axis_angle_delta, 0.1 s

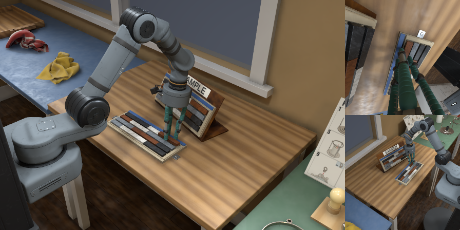R 517 -93 38, -17 0 -98, -48 -87 9, 29. Base. Camera -255 -853 875, 59 57 -57, 70 -71 1

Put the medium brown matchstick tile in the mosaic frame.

position: 0.1 0.1 -0.2; rotation: 0.24 -0.24 0.94 0.2; gripper: 1.9
